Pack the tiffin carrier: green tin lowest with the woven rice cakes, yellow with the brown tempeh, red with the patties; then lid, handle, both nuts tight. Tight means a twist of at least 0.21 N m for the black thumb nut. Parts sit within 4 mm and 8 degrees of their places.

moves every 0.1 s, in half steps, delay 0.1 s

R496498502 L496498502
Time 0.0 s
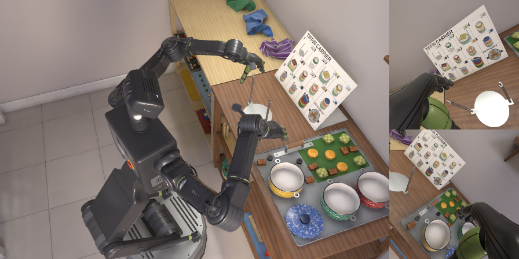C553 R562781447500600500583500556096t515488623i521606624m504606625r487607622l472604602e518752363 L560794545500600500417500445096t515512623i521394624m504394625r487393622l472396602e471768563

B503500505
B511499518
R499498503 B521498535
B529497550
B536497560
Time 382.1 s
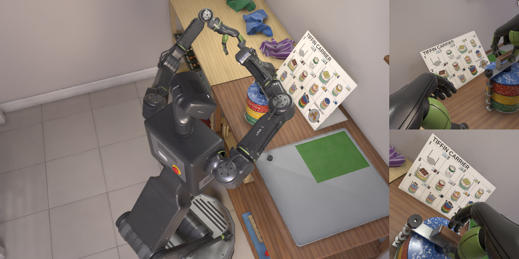C553 R573807552506600501596494528033t515523625i524570625m507570625r490541560l478540554e577763472 L544806602519589458402519495060t515491625i521415625m504416625r488415622l473413609e463803578

R499494498t500501500r500500502l500500503
R498480496l500500502
R501466491500502500500t500498500i499502500m499503500r500500502
R501460467500508500500r500500502l501500502
R503462436501514502500r500500502e517470464
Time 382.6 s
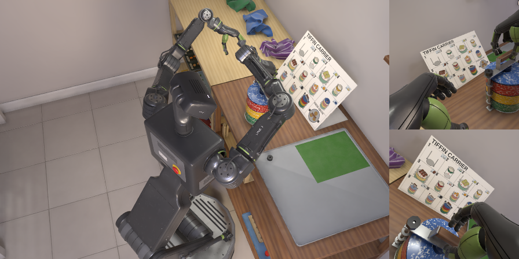C553 R573804552506600501596494528033t515523625i524571626m507571625r490541563l478539558e577761472 L544806602519589458402519495060t515491625i521415625m504416625r488415622l473413609e463803578

R503480410501518502500i500501500m500501500r500500502e524458444
R505504395501522502500e522452434
R504528394499526503500r500499501e519458437
R503546401499526503500r500499501e517470447
R503564410499526503500e510478459
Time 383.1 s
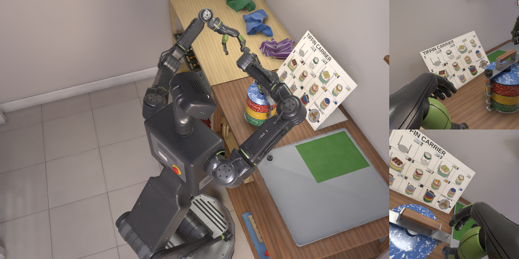C553 R574802529505600501599495510037t515521625i523573626m506573625r490541565l479540559e582751457 L544806602519589458402519495060t515491625i521415625m504416625r488415622l473413609e463803578

R503574416499526503500e513494468
R504576418499526503500e520514476
R505576420499524503500e526526480
R507578419499524503500
R509578420499524503500
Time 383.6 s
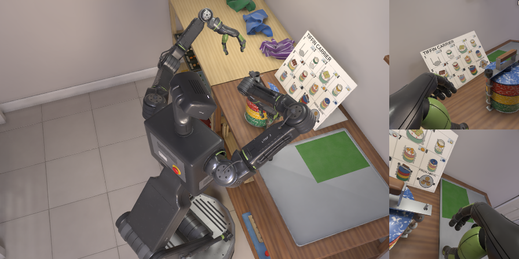C553 R575822507503600501599497487037t515521625i523573626m506573625r490540566l479540559e588751447 L544806602519589458402519495060t515491625i521415625m504416625r488415622l473413609e463803578

R510578422499524503500
R512576425499524503500
R511574434498522501500
R509570446498518501500
R505554467
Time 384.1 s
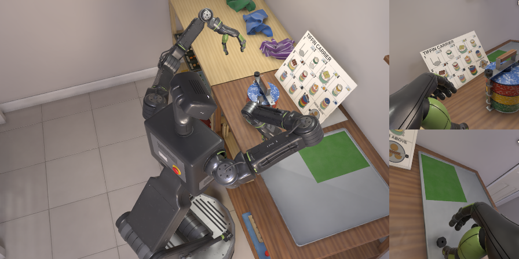C553 R578843487500600500594500466037t515521625i523573626m506573625r490540566l479540559e596762442 L544806602519589458402519495060t515491625i521415625m504416625r488415622l473413609e463803578

R503536486
R500518496
R499504498500502500500
R499498498
hold
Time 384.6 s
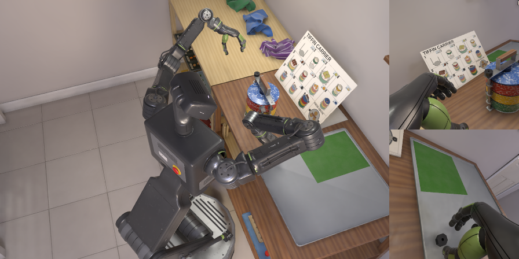C553 R579852483500600500592500461037t515521625i523573626m506573625r490540566l479540559e598767442 L544806602519589458402519495060t515491625i521415625m504416625r488415622l473413609e463803578

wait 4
R500500500
hold
hold
hold
R500508496
R499520494t500502500i500499500
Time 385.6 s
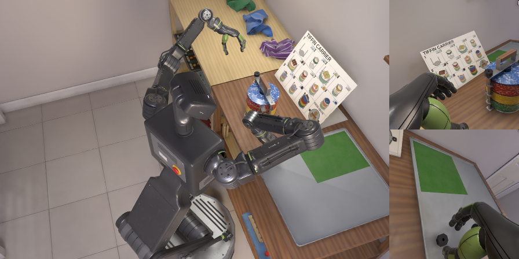C553 R579852484500600500592500461037t515521625i523573626m506573625r490540566l479540559e598767443 L544806602519589458402519495060t515491625i521415625m504416625r488415622l473413609e463803578

R501532493t501507499i500497500m500498500r500500499
R502538495t500502500m500497500r500500501
R501534497r500500501
R499522498t500504500i500494500m500495500
R498512496m500495500
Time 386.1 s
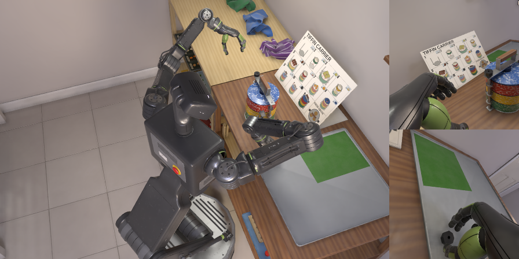C553 R579860483500600500592500461032t515524625i523570626m506571625r490540566l479540559e599773445 L544806602519589458402519495060t515491625i521415625m504416625r488415622l473413609e463803578

R500506496t500506500i500494500m500495500
R501502497t500505500i500494500m500495500
Rt500500499i500499500m500495500
Rt500503499i500498499m500499500r500500499
Rt501508498i499496499m500498499r500500498l500500499
Rt501511498i499495499r500500497l500500497
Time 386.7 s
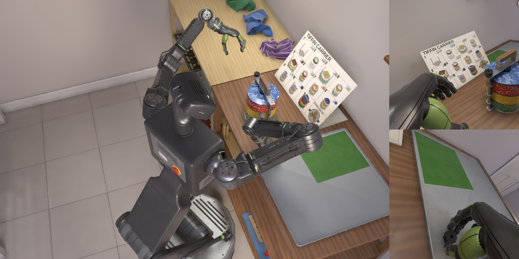C553 R580862483500600500592500461022t515528625i524564626m506564626r490540566l479540559e599774445 L544806602519589458402519495060t515491625i521415625m504416625r488415622l473413609e463803578

Rm500497499r500500497
Rr500500497
Ri499494498m500496498r500500497l501501498
Rr500500497l501501498
hold
Rt501510498r500500497l500500498
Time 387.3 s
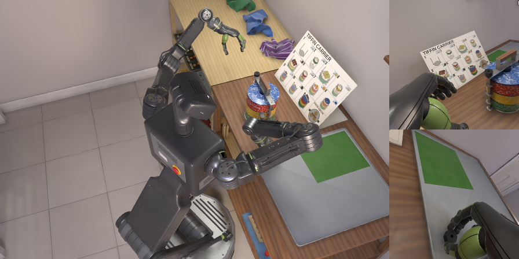C553 R580862483500600500592500461020t515529625i524564626m506564625r490540561l479540555e599774445 L544806602519589458402519495060t515491625i521415625m504416625r488415622l473413609e463803578

R499496498l500500498
R499482498502498499500t501511497r500501497l500500498
R501464502502496499500l500501498
R503442512500486500500
R506424524500476500500m500495498r500501499
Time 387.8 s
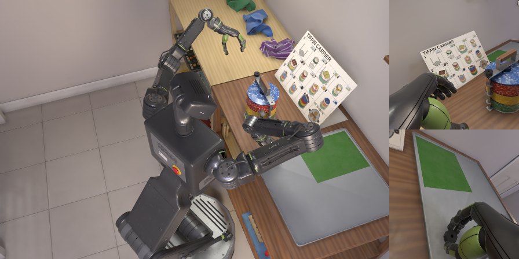C553 R580857484500600500593500463020t515529624i524564626m506565625r490541557l479541552e599772444 L544806602519589458402519495060t515491625i521415625m504416625r488415622l473413609e463803578

R509416535500468500500i499493498l500501499
R508416540500464500500e489448474
R507418543501462502500t501511497r499501499e486452473
R507418543501462502500t501512497e488460472
R503418542500462500500r499502499e489466474
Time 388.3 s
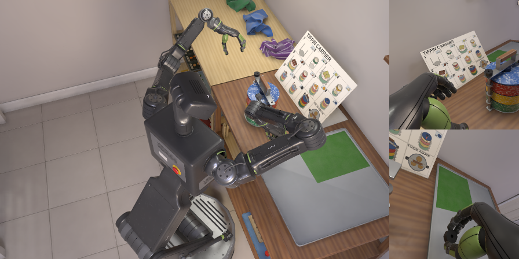C553 R582835494500600500600500495020t515529624i524564626m506564625r490542556l478542551e596759437 L544806602519589458402519495060t515491625i521415625m504416625r488415622l473413609e463803578

R499418544500462500500e489470481
R496420545501460502500e488474483
R496420545503460501500e489476485
R495420544502462499500
R493420544500462500500
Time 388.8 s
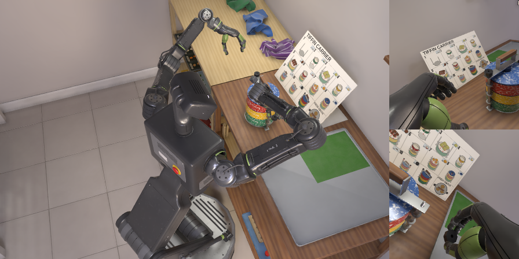C553 R581814507500600500595500530020t515529624i524564626m506564625r489543556l478542551e593751432 L544806602519589458402519495060t515491625i521415625m504416625r488415622l473413609e463803578

R494430553501460502500
R497444560503462501500
R500464565502464499500
R502484565500468500500
R504506544500480500500e498510527
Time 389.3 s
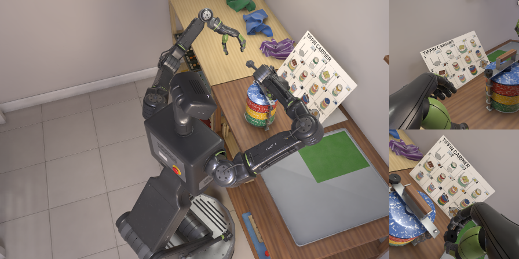C553 R580799523500600499579500561020t515529624i524564626m506564625r489543556l478542551e591749435 L544806602519589458402519495060t515491625i521415625m504416625r488415622l473413609e463803578

R502518521502490499500
R500514504
hold
hold
hold
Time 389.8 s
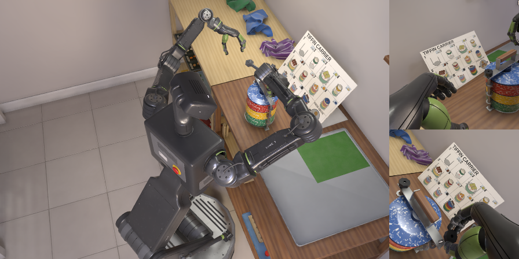C553 R580802528500600500574500567020t515529624i524564626m506564625r489543556l478542551e591751439 L544806602519589458402519495060t515491625i521415625m504416625r488415622l473413609e463803578

hold
R500512496503500501500
R500526496
R502530495501500502500
R500522496501500502500
R500512496
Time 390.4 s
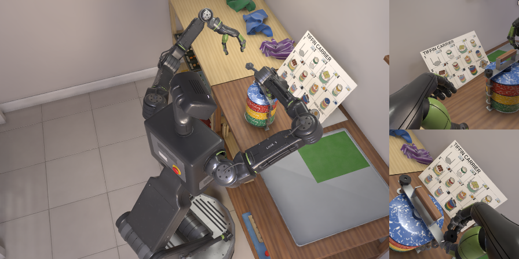C553 R581806528500600501574500567020t515529624i524564626m506564625r489543556l478542551e592753439 L544806602519589458402519495060t515491625i521415625m504416625r488415622l473413609e463803578

hold
R498498496
hold
hold
hold
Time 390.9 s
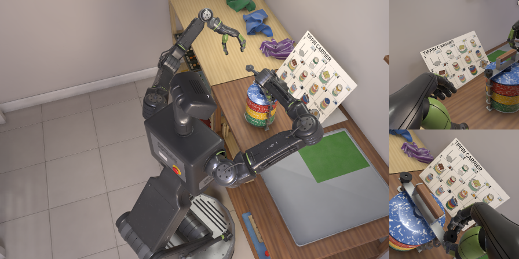C553 R580808528499600501574500567020t515529624i524564626m506564625r489543556l478542551e593754439 L544806602519589458402519495060t515491625i521415625m504416625r488415622l473413609e463803578

R501500497
R501504497
R501508497
R498508496
hold
R500500496501500497500
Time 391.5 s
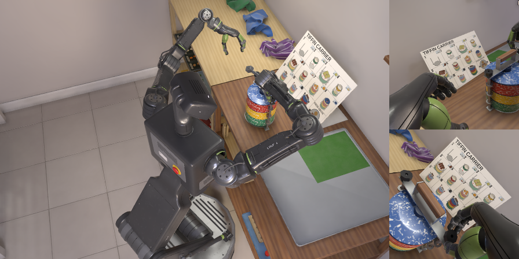C553 R580810528499600501574500567020t515529624i524564626m506564625r489543556l478542551e593755439 L544806602519589458402519495060t515491625i521415625m504416625r488415622l473413609e463803578

hold
R501498497500500500500
hold
hold
hold
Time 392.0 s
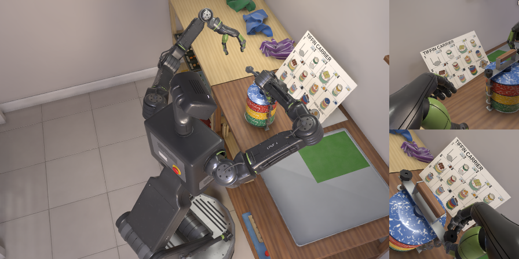C553 R581810528500600501574500567020t515529624i524564626m506564625r489543556l478542551e593755439 L544806602519589458402519495060t515491625i521415625m504416625r488415622l473413609e463803578

R498502496
R498508496
hold
R501504497
hold
hold
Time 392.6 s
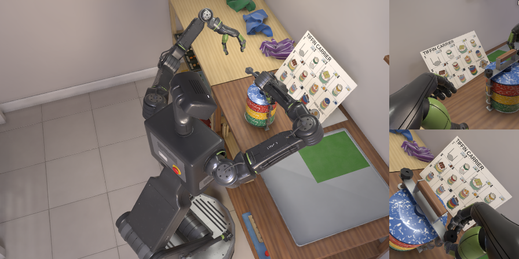C553 R581812528500600501574500567020t515529624i524564626m506564625r489543556l478542551e594755439 L544806602519589458402519495060t515491625i521415625m504416625r488415622l473413609e463803578

hold
Lt500501500i500499500
Lt500505500i501494501m500497500r500507499l500501500
Lt500513501i502487501m501489501r500527489l502518499
Lt500518499i502485500m502482500r502543465l505538487
Lt500516498i502487498m502482500r503535450l506545462
Li501492498r502516458l503527455
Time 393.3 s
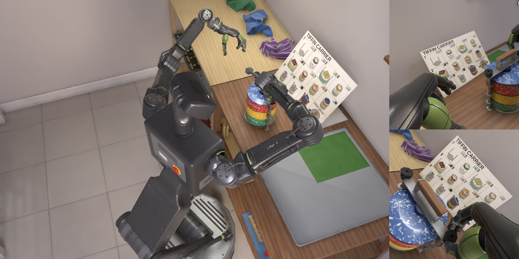C553 R581812528500600501574500567020t515529624i524564626m506564625r489543556l478542551e594756439 L544806602519589458402519495085t515503625i523402626m505405626r488444608l475434608e463803578

Ll501509467
Lr500500494l500500488
Ll501500498
L503496492503502501500t500484501i500512501m500512499l501499497
L510492483507506501500
